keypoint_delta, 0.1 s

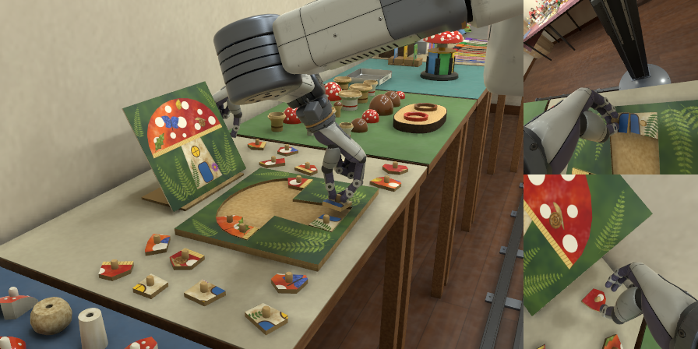R -107 417 1305, 0 100 0, -98 0 17, 34, tips 15 22 125, 24 71 126, 6 71 126, -10 41 66, -21 40 59. L 138 431 942, -17 98 -7, -99 -16 2, 4, tips 15 -37 124, 24 -58 125, 6 -54 126, -10 -41 61, -21 -40 55. Base. Camera 483, -1 38 92, 100 2 0

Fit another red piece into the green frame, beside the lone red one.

R500506499504499501495499502t500500500i500501500m500500500r500500500l500500500 L499501500505501500497500501t500496499i500502499m500502499r500500501l500500500 B500500500
